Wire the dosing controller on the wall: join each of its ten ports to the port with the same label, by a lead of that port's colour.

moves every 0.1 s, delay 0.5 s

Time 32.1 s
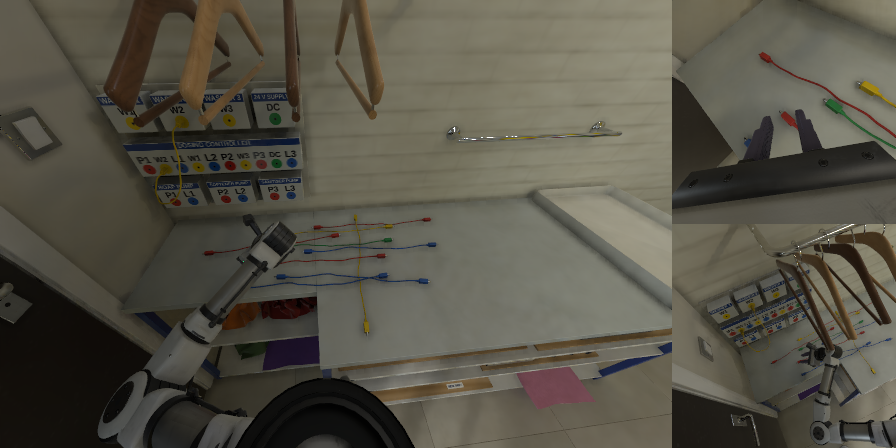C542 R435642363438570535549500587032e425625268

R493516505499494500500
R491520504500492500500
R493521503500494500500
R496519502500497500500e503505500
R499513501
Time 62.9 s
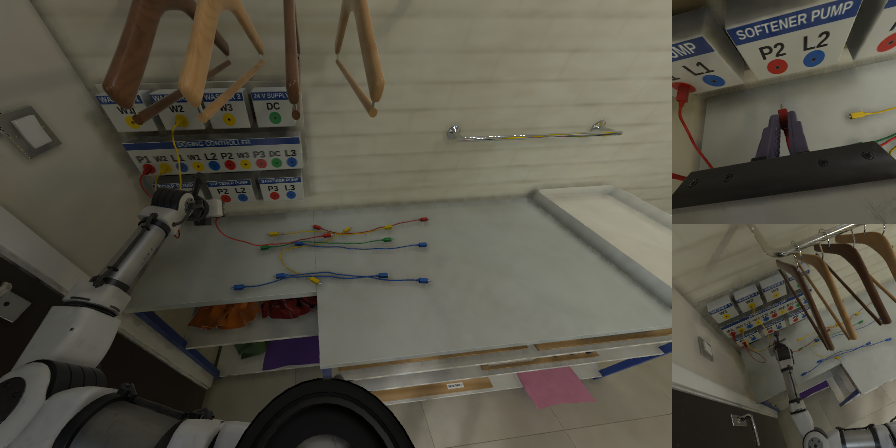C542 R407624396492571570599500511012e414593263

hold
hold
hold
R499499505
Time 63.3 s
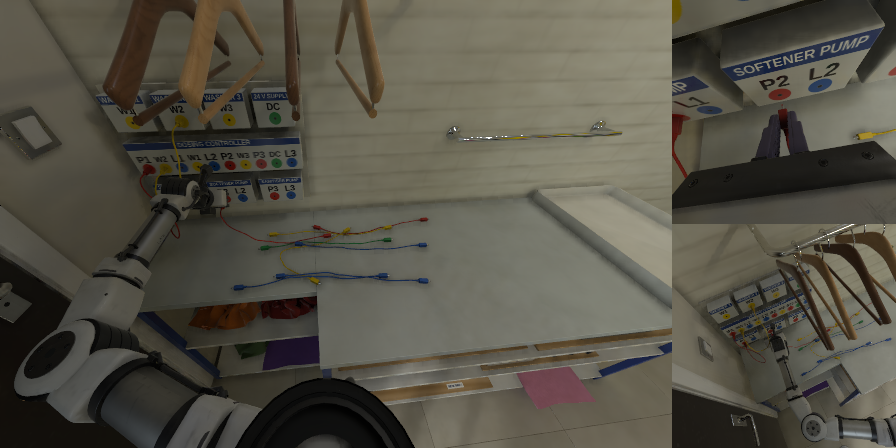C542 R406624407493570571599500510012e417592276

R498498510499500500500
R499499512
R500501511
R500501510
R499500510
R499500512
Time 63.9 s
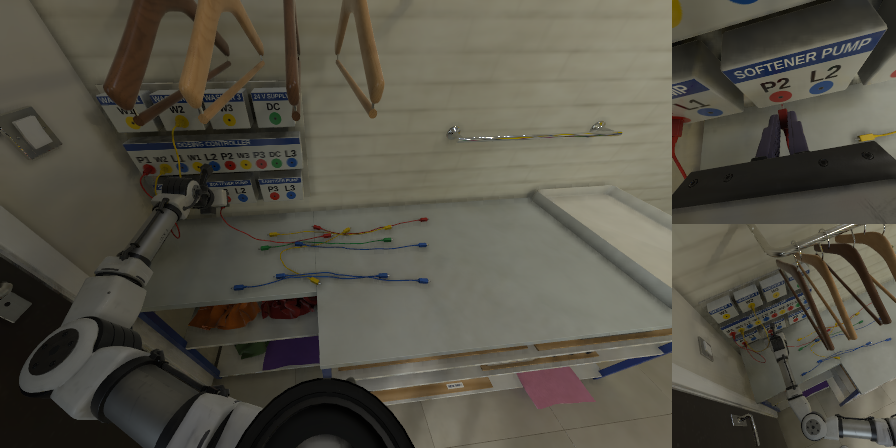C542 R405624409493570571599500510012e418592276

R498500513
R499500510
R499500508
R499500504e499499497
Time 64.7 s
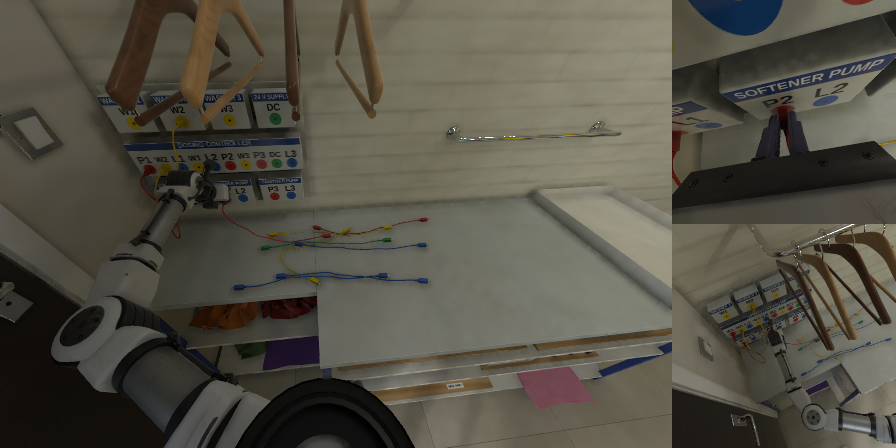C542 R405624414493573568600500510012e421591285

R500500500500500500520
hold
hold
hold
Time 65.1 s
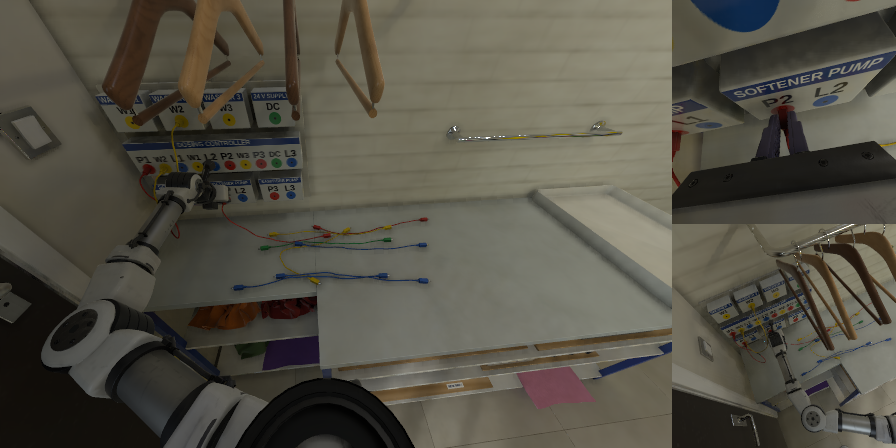C542 R405624413493571570599500510012e420591282

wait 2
R501499499
R501496496
R501493491
R501490480
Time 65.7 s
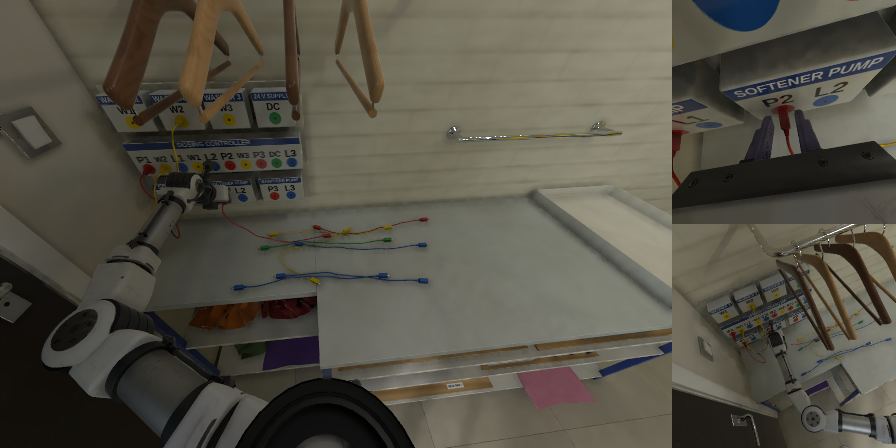C542 R405624413493571570599500510032e420591282

R504490468
R508493455500502500500e486500454
R516499448500506500500e487503446
R534506455500514500500e492512456
R552512469500522499500e497517471
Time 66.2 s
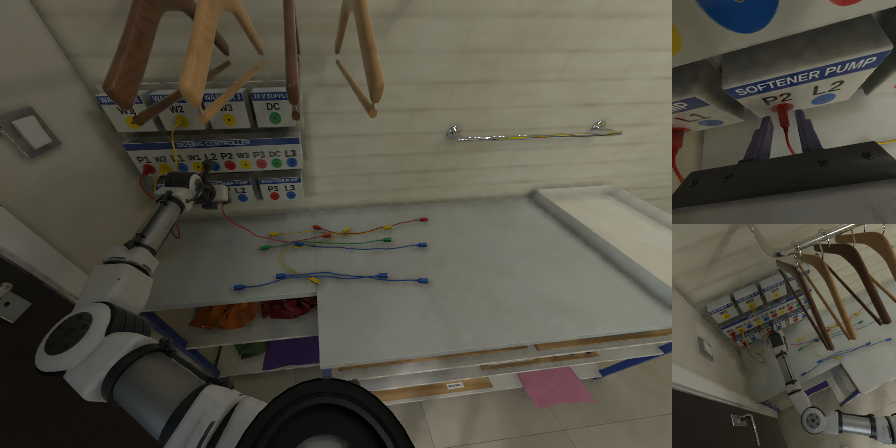C542 R405623411493571570599500510032e419590280

R563515484499528499500e501519490
R565516492499531500500e503519503
R567516498500532500500e505520515
R566517500500531499500e506518521
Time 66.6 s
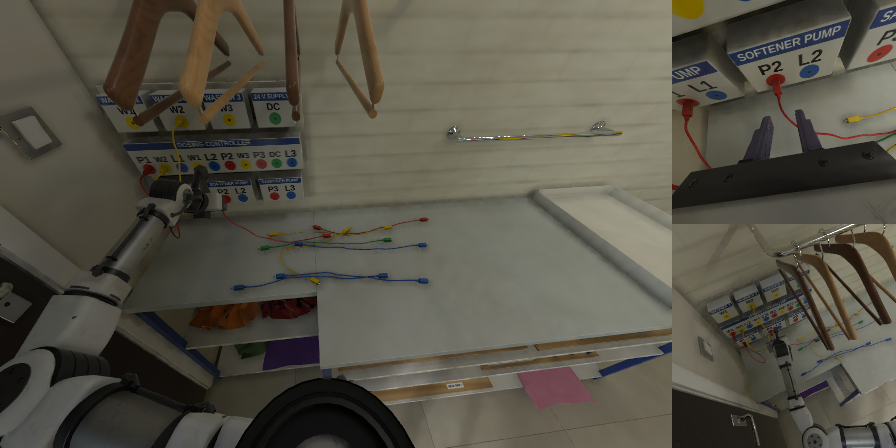C542 R409620394494571571600501507032e414590263

R565516501500531499500e508517527
R564515501500531500500e510515531
R564515501500531500500e512513535
R563516503500530500500e515511540
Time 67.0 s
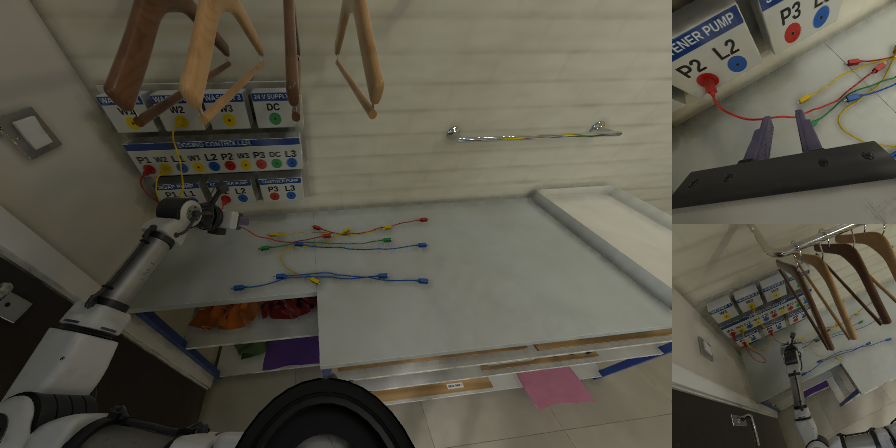C542 R432625385520571567596501471032e414598256

R562517507500529500500e519510545
R558517513500528500500e524507550
R545515523500521500500e527503551
R529513531500514500500e528499547
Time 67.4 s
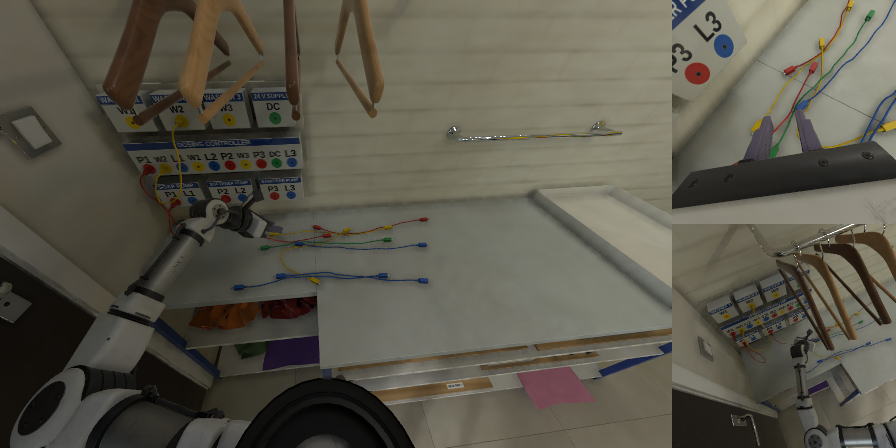C542 R456631385545571555577500437032e417605266

R513508528500507500500e522497534
R504504520e514497520
R499501510
hold
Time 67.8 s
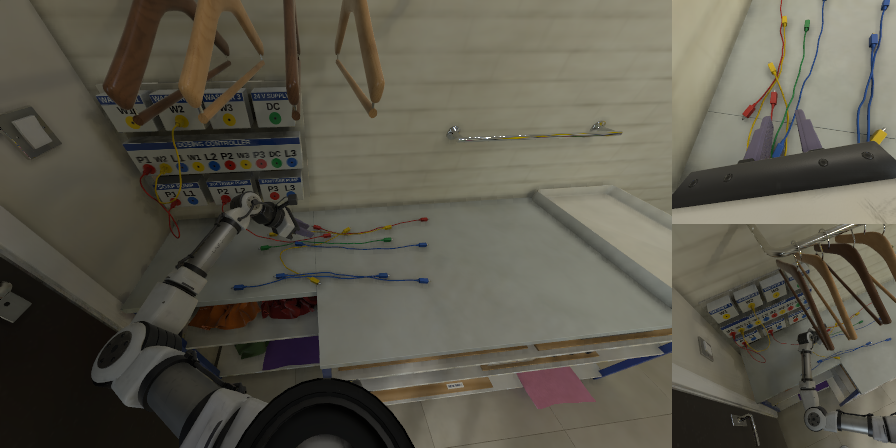C542 R485638388565571528539500408032e425609285

hold
hold
R502505501500501500500
R505510501500502500500
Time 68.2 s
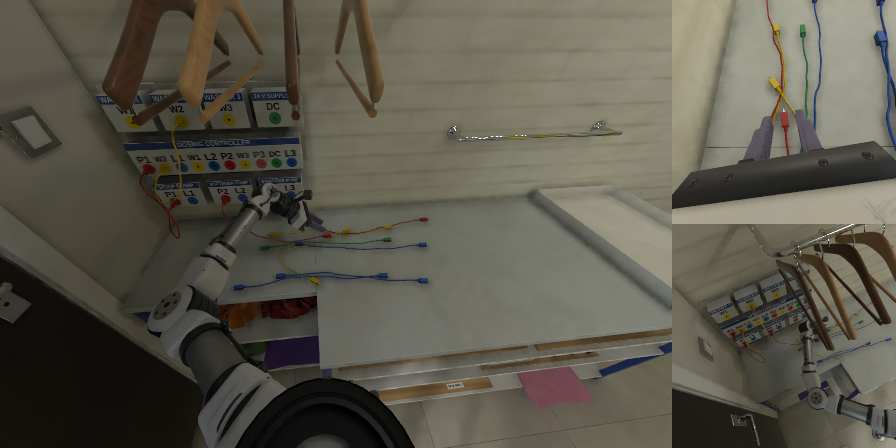C542 R493642399568571518526500403032e434608300

R507517501500504500500
R507520501500505500500
R505521501500504500500
R503519501
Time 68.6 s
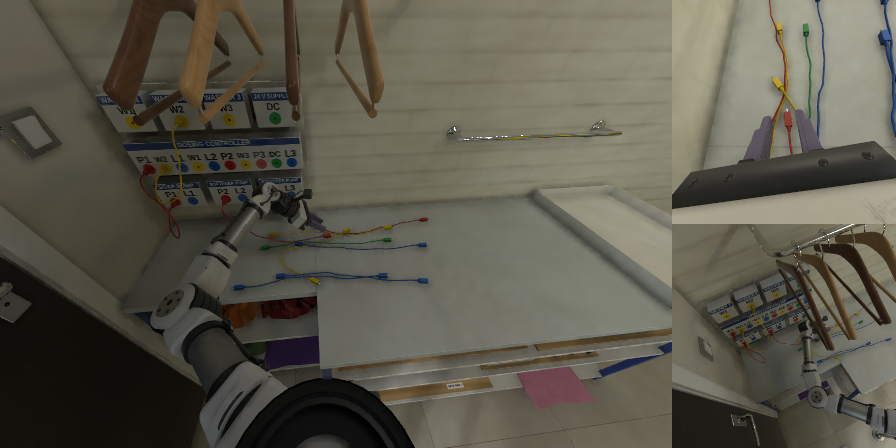C542 R493643400568571519526500403032e434608300

R501514500
R501508500e500501500
R500504500
hold
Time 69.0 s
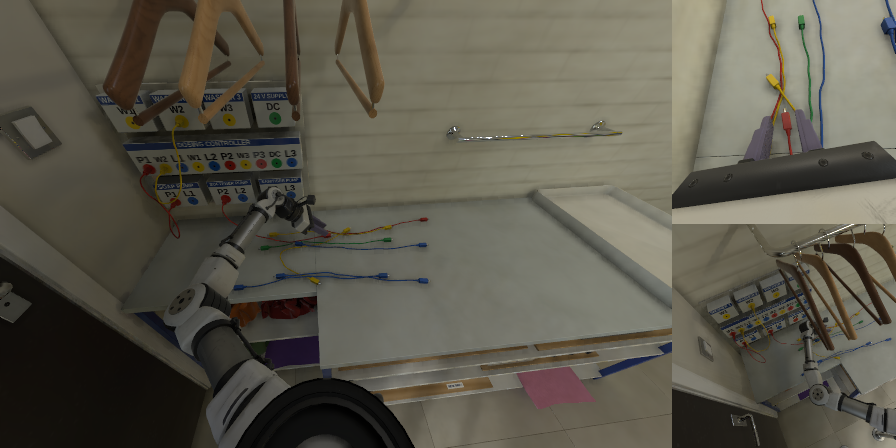C542 R496650400569571514520500402032e437611302

hold
R500500500500500500491
hold
hold
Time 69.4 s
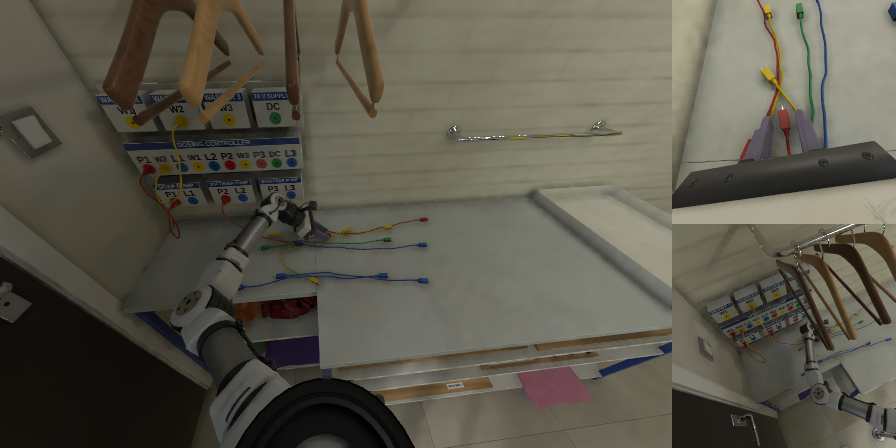C542 R496655400569571514520500402032e439614303

R500500500500500500491
hold
R500500500500500500493
hold
R500500500500500500495
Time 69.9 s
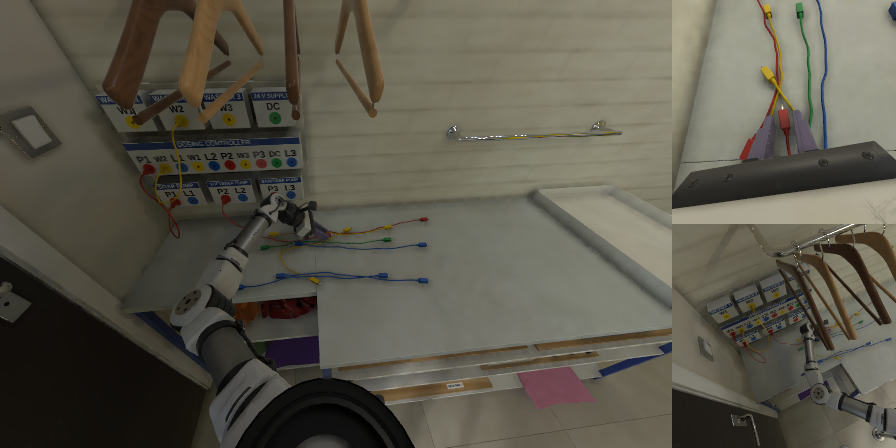C542 R496655400569571514520500402023e439613303

hold
R500500500500500500495
R500499500
R500493499
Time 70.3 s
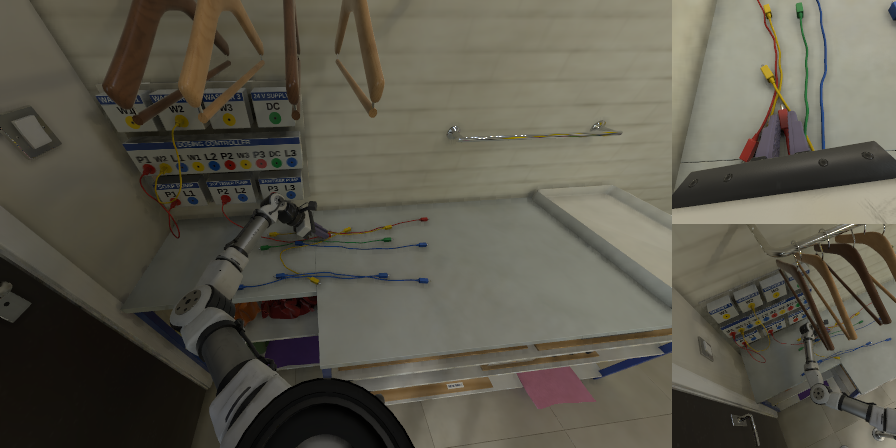C542 R496655400569571514520500402012e438613303

R500485497
R497473490500498500500
R492464484500494500500e479486480
R476459483500485500500e471484468
R460460487499478500500e469484460
R450463490499473499500e470484456
R448464493500470499500e474481458
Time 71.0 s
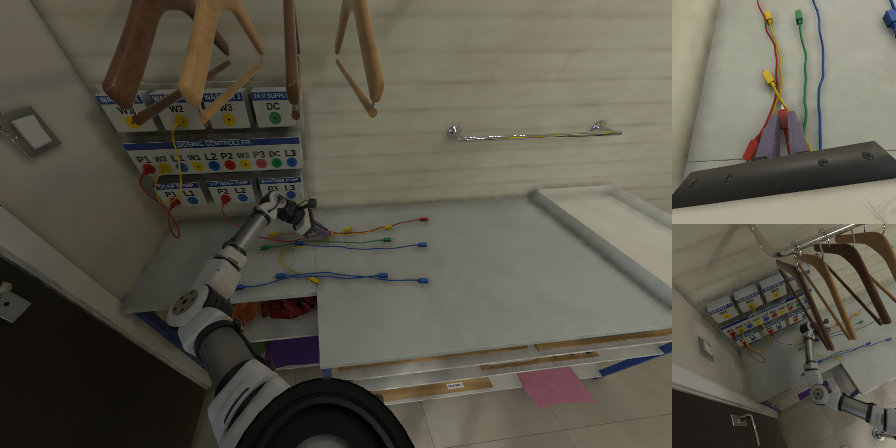C542 R496652400569571514520500402012e438612302

R448465493500469500500e478478460
R447465493500469500500e482476463
R446466493500469500500e485473465
R446466493500469500500e488471467
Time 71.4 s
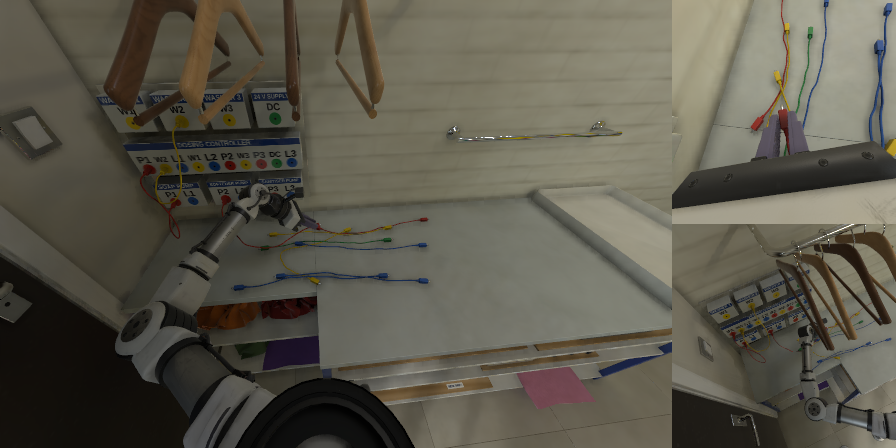C542 R484634393563571530543500410012e427607290

R446466493500469500500e491467471
R446466493500469500500e494467475
R445465494500469500500e497467481
R446465498500470500500e500466490
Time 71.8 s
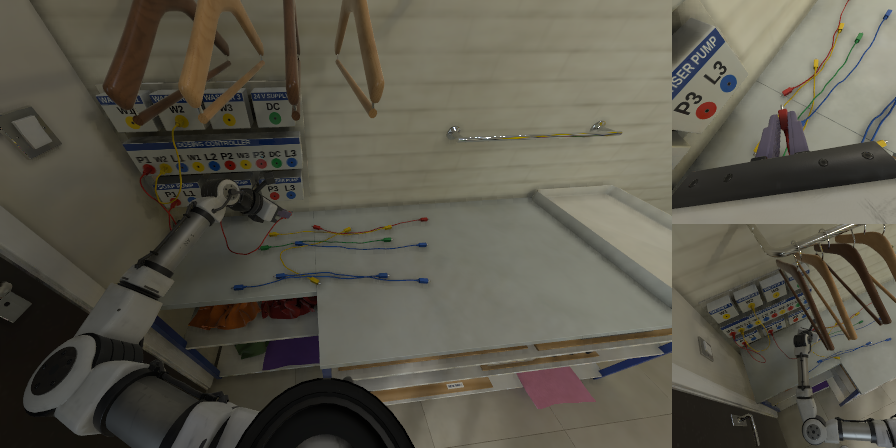C542 R465621391547571553575500434012e417598273

R453468513500476500500e504470509
R463472530500483500500e508476528
R478483543500491500500e511486541
R489493546e513493545
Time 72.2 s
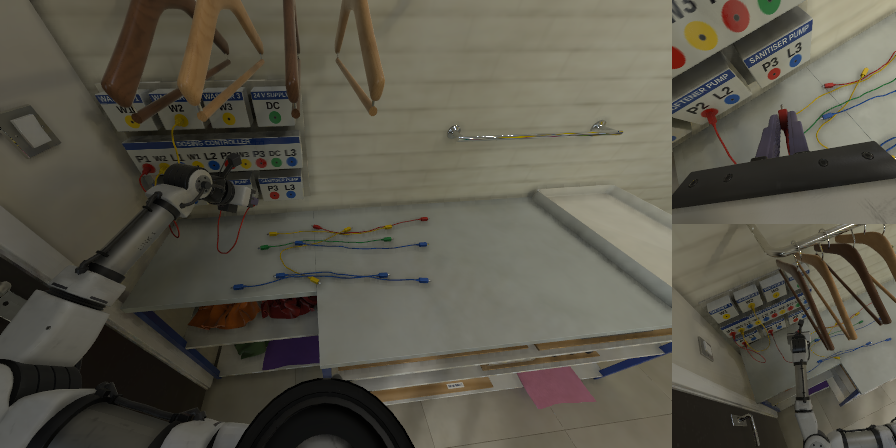C542 R439605387515571569598500478012e413585261

R496499537
R499500524
R500501511
hold
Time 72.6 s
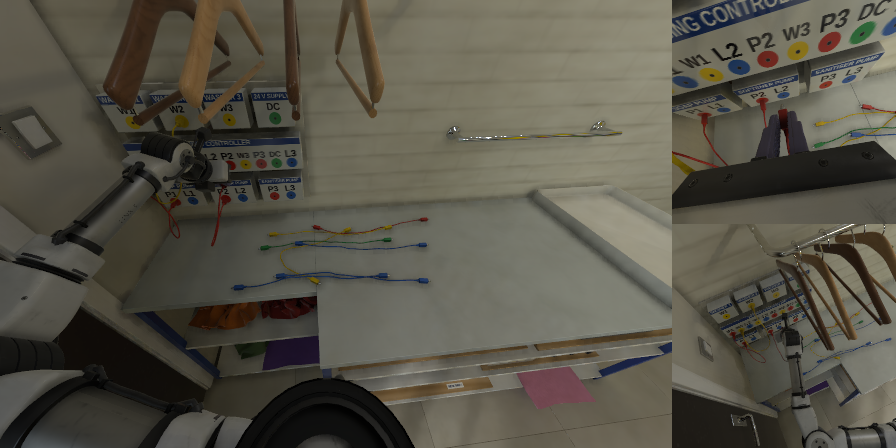C542 R421592395494571570600500509012e415572264

R500501501
hold
hold
R500499505
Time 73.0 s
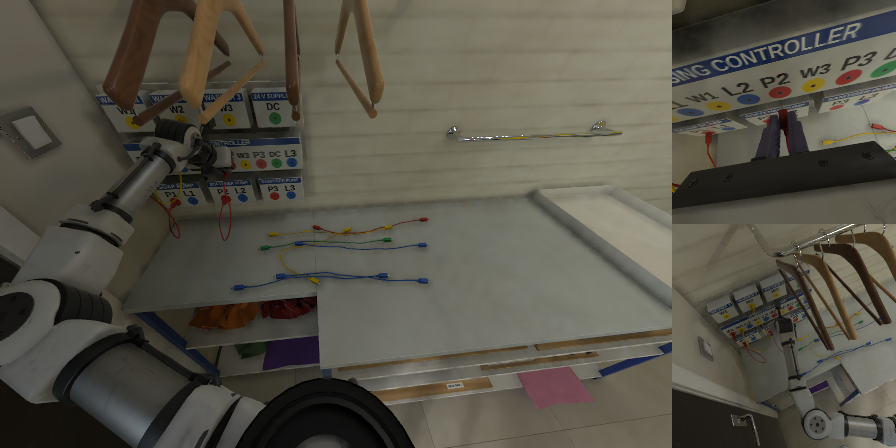C542 R419592407493571570599500511012e419571278

R499497510
R499499512
R499501510
R499501509
R499500510
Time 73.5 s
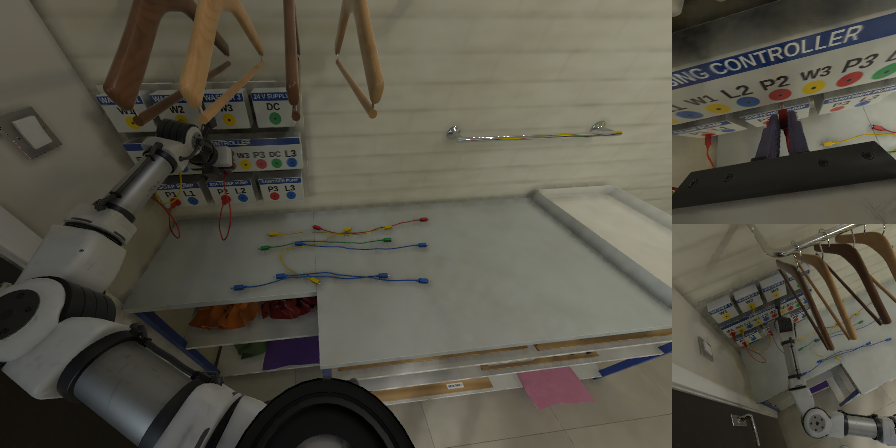C542 R419592409493571570599500510012e419571279

R498501512
R498501513502499501500
hold
hold
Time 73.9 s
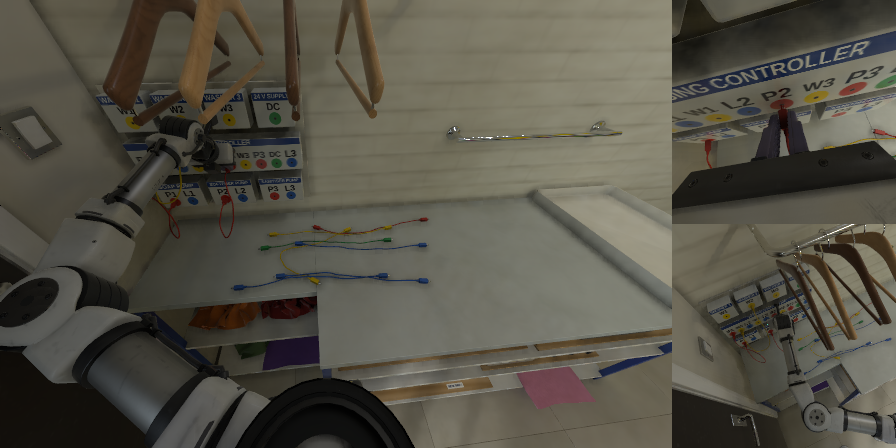C542 R419591413493571570599500510012e421571283

R499500504
R500500499
R500500498e497498494
hold
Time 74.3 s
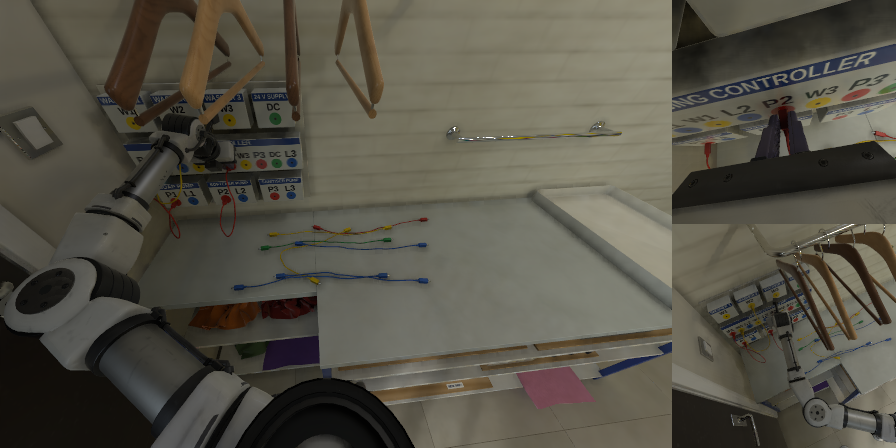C542 R418591415493572569599500510012e423571287

hold
R500500499500500500520
hold
hold
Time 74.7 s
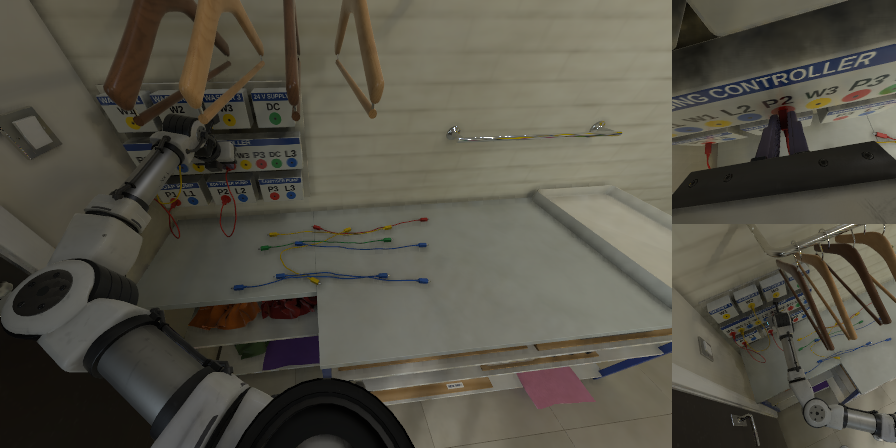C542 R418591415492571570599500511012e422571285

hold
hold
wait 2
R501497497
R501493491
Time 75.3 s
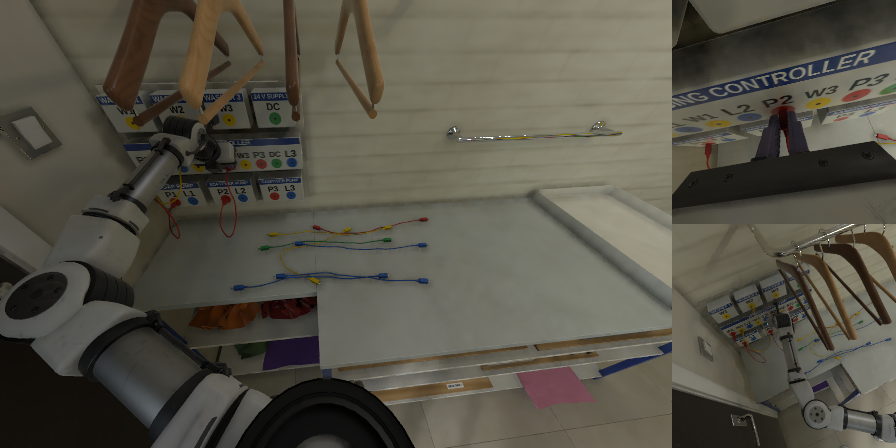C542 R418592415492570571599500511012e422571285

R502490480
R503490469
R505493457500498500500e487492460
R508500448499495500500e487491451
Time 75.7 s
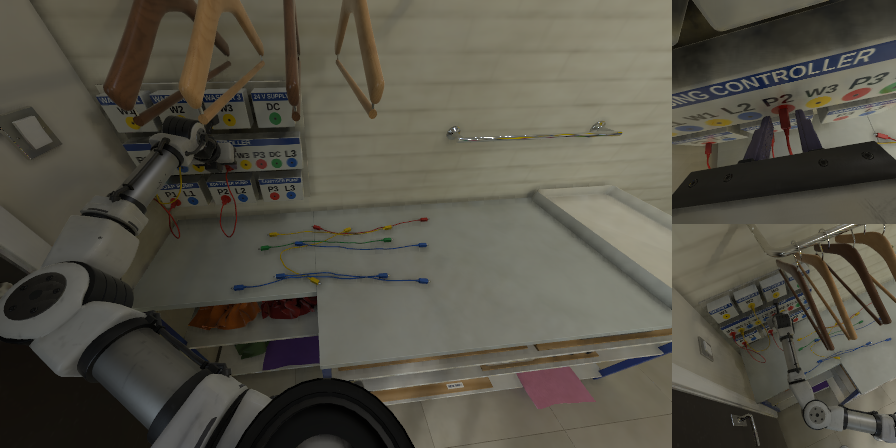C542 R418591414492570571599500511032e422571284

R515512447498487499500e491490455
R522522453498479499500e496488467
R528530462498474499500e501485486
R530534467497472499500
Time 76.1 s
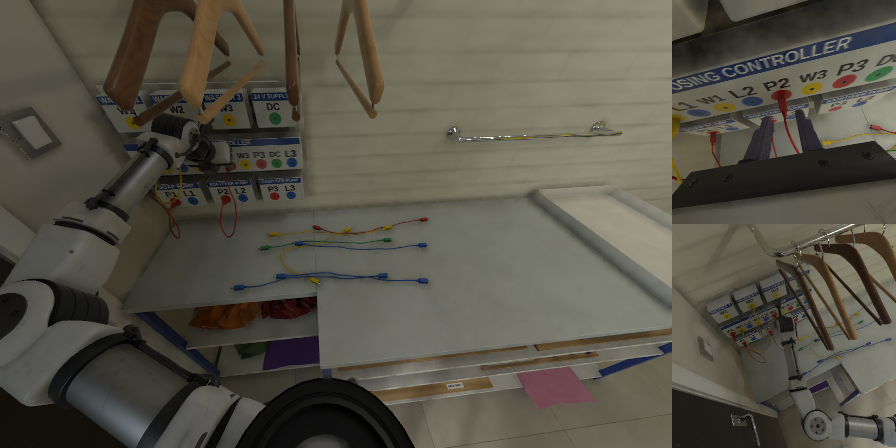C542 R419588405492570571599500511032e419570277

R531536471497471498500
R532537474498471498500
R533537476498471499500e510497538
R534537476498471499500e513500544
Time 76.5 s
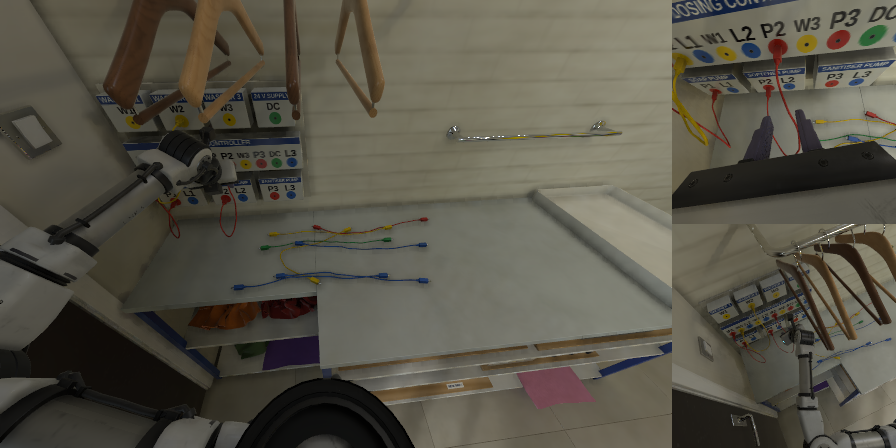C542 R426593384477571566594500533032e415565260

R534537476498471499500e515507548
R534538477498471498500e517512549
R535540477498471498500e522503548
R534541477499472498500e527494545
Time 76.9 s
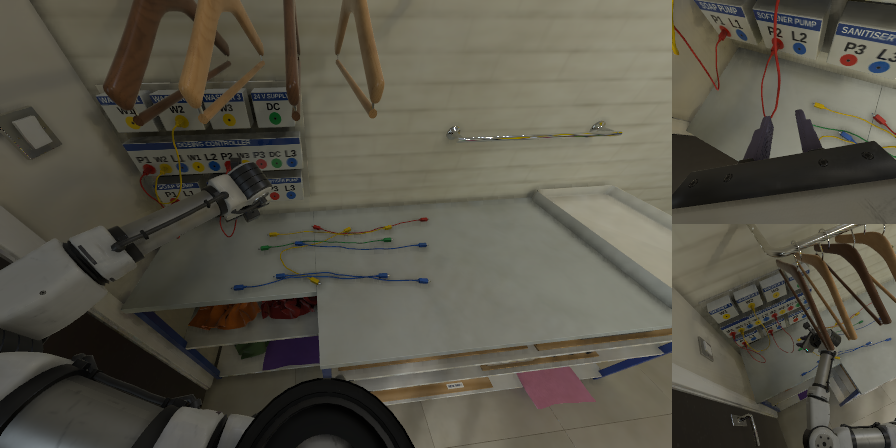C542 R439608372454573550573499568032e417562264

R530539480499478499500e525493537
R524536484499485499500e521498529
R515529490500493499500e511505517
R507519496500497499500e503509508
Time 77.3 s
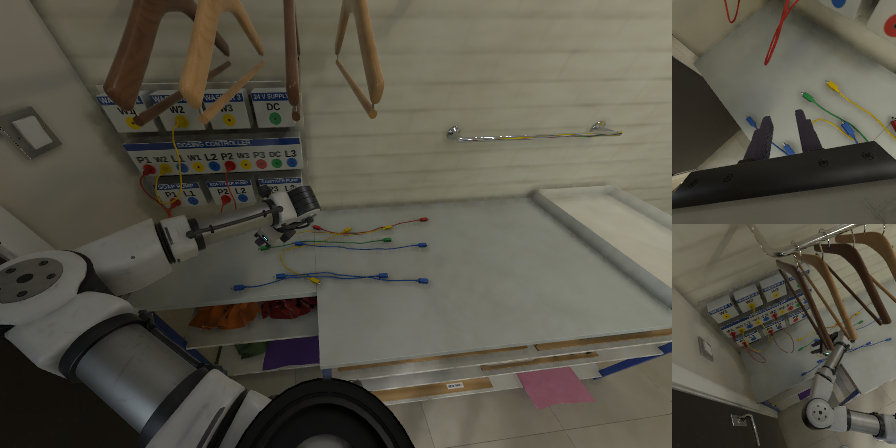C542 R453623362440575526539500592032e423564283

R502510499e499506502
Re499502500
hold
hold
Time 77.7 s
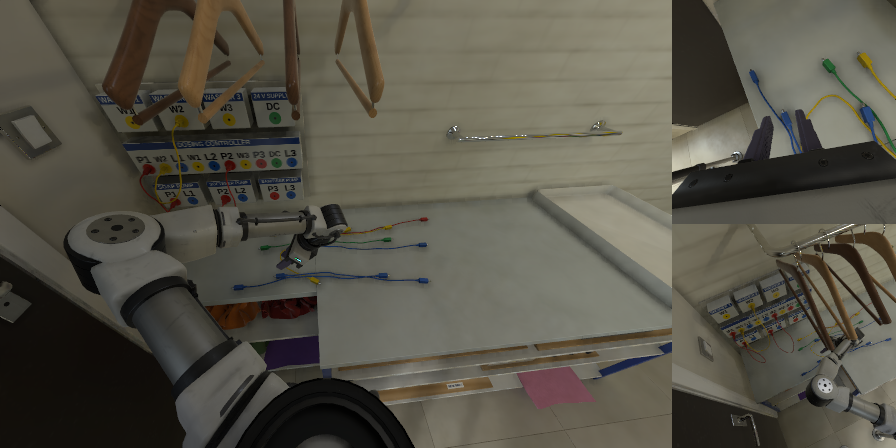C542 R465639354435576508512500599032e433562299

R496504501500499500500
R492508502500497500500
R488514502500494500500
R488518502500493500500
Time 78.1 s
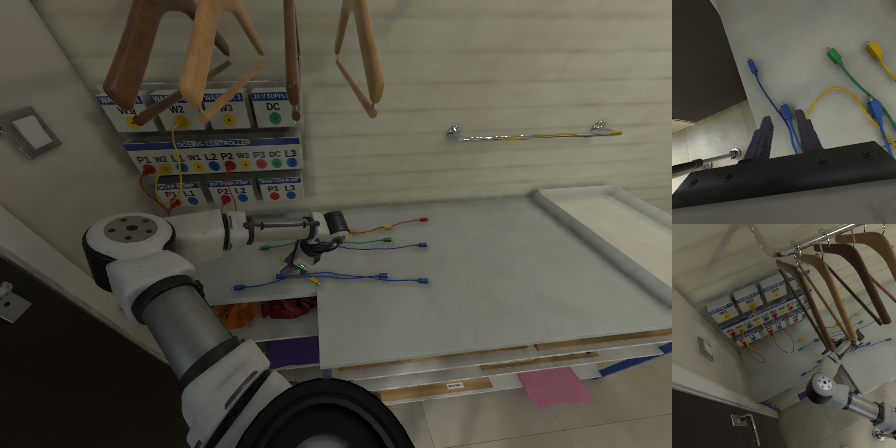C542 R466643354436576507511500599032e434565301

R491521502500495500500e500511503
R495519502
R497514501501499500500
R499509500
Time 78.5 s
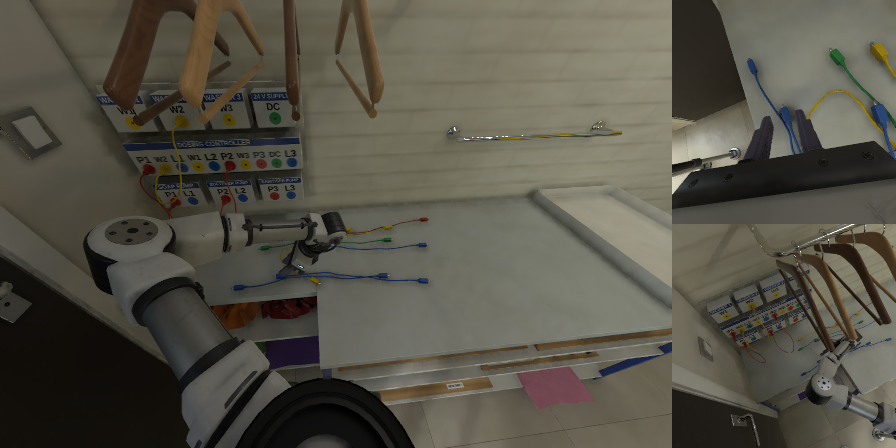C542 R464645354436576506509500600032e433566301

hold
hold
hold
R500500500500500500491
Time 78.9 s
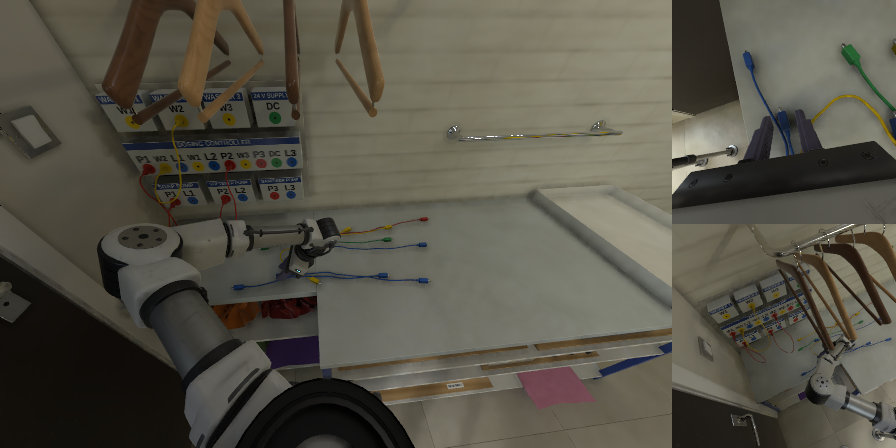C542 R460652355436576501502500600032e433571302

hold
hold
R500500500500500500491
R500500500500500500492
R500500500500500500492
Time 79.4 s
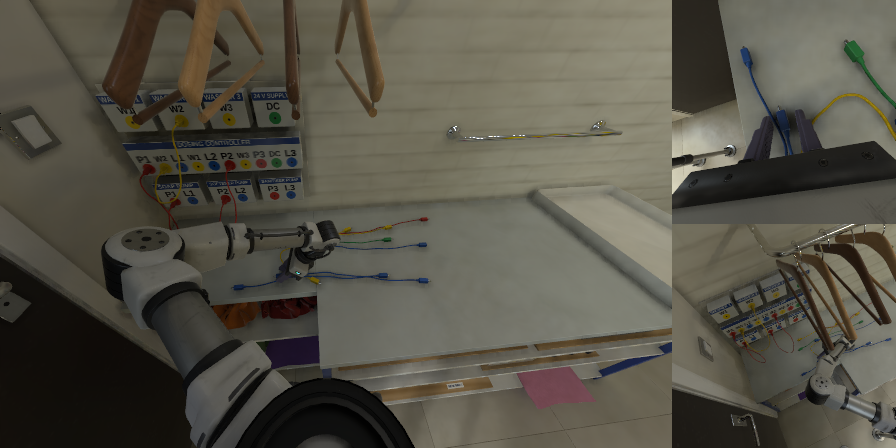C542 R460654355436577501501500600032e433572302

hold
R500500500500500500494
hold
hold
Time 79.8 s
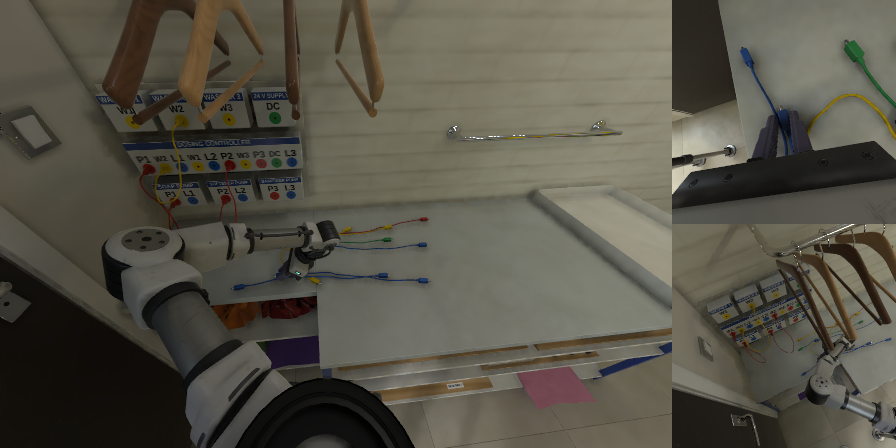C542 R460655355436577501501500600018e433572303

hold
hold
R500496500
R500490500500500500495
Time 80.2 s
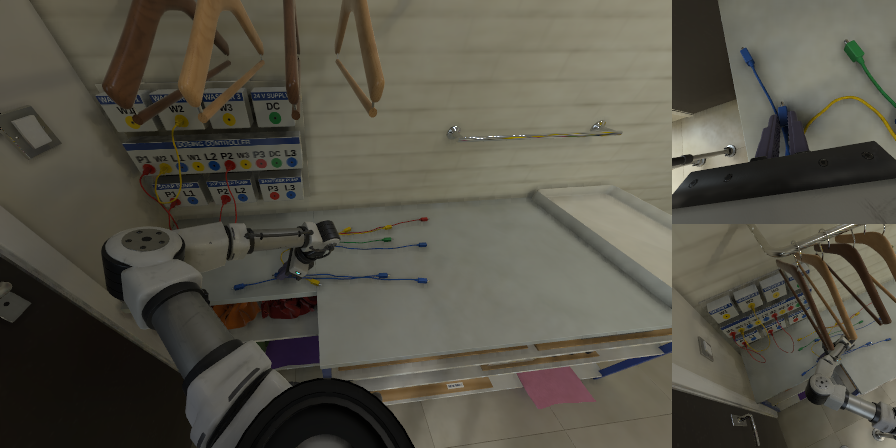C542 R460655355436577501501500600013e433572303

R499479500500502500500
R499465501501506500500e497475489
R497456504502513500500e494465480
R492454509504521499500e489464468
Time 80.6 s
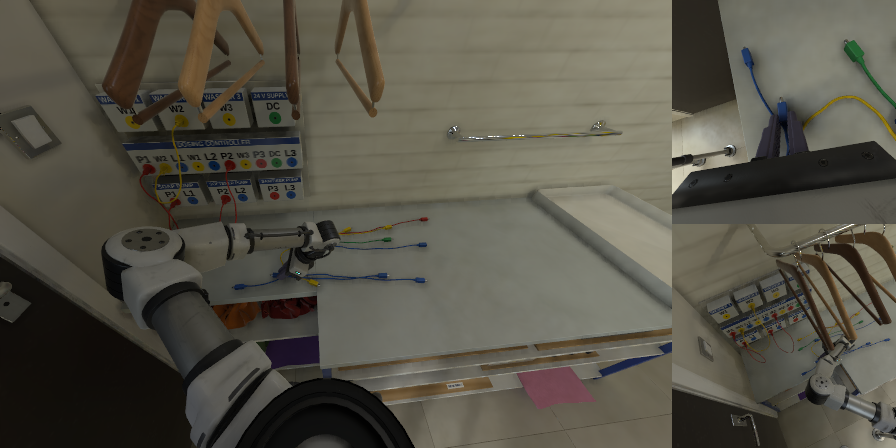C542 R460654355436577501501500600012e433572303

R485460513504527499500e482473456
R478466516505529499500e475491448
R473475519505529498500e473504444
R469483521505529497500e476507443
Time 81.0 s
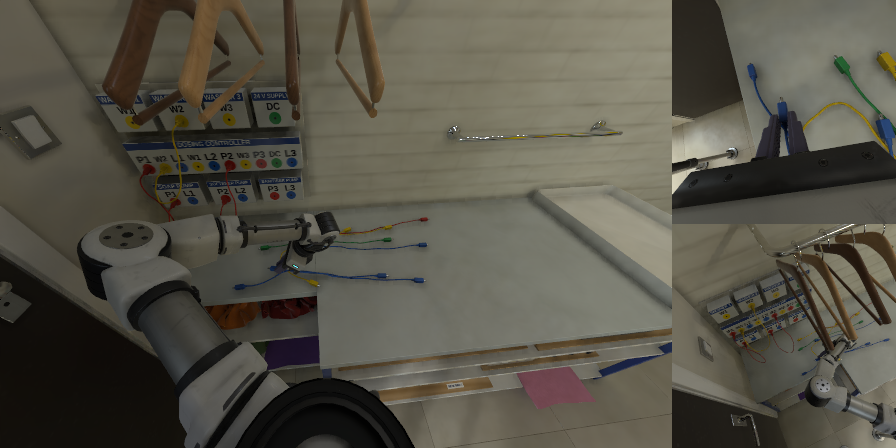C542 R460644356436577506508498600012e432567300

R467490523505529497500e481508446
R466496523505530496500e485512450
R466499523504530496500e488516457
R467500523504530495500e492516468
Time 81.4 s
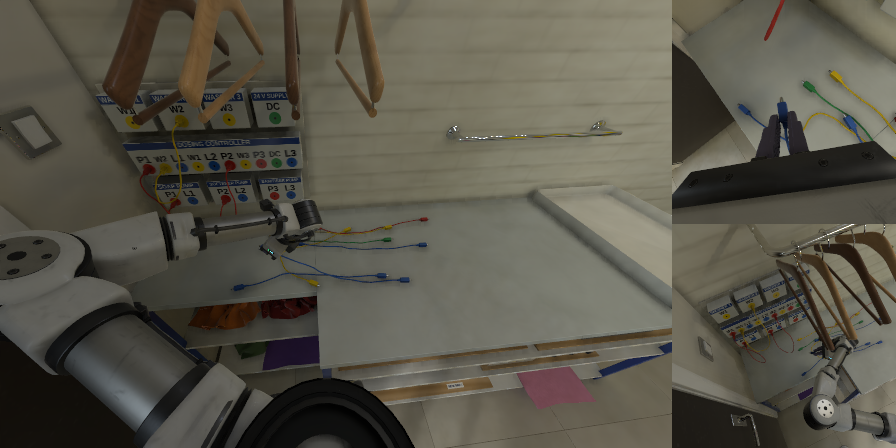C542 R453628361445577533544492589012e425556283

R470500525503528495500
R473499526503527495500
R477499531502525496500
R483499544502520497500
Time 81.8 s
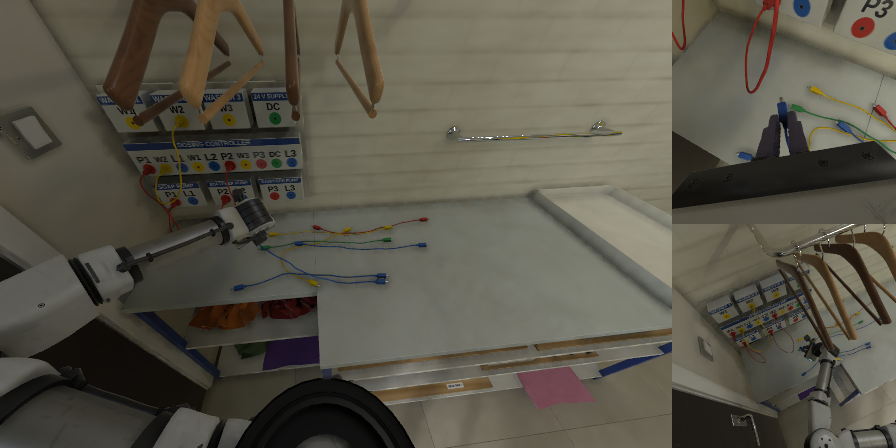C542 R441624369465576554573486567012e417560261

R490500554501515498500e505529549
R493502554501508499500e510518553
R493501545
R493500531
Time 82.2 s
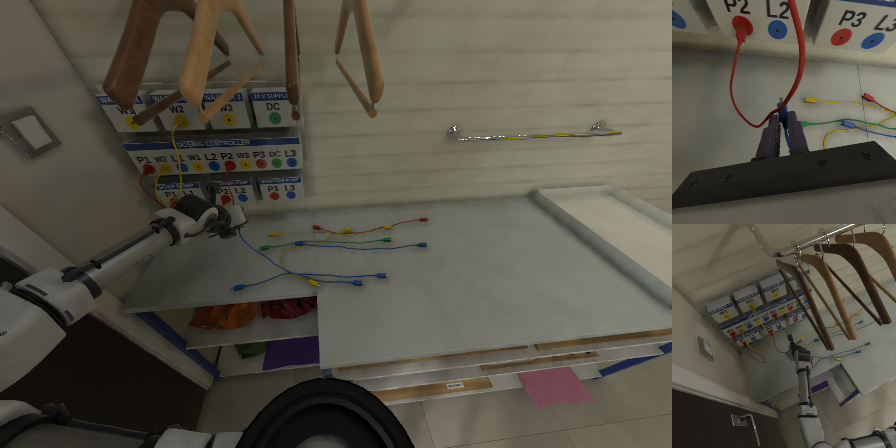C542 R427624381499575566593477528012e414567253

R494500518
R496500508
hold
hold
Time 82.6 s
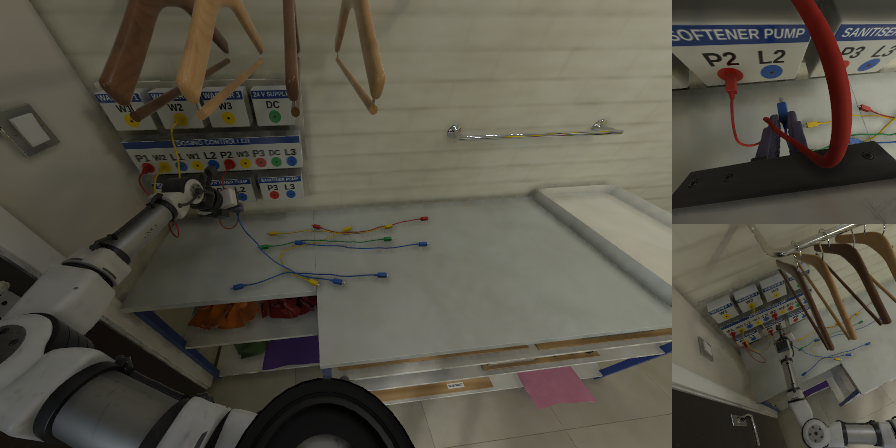C542 R422623402514574566596473510012e416577270

hold
R499499500
R498498502500501500500
R498499505
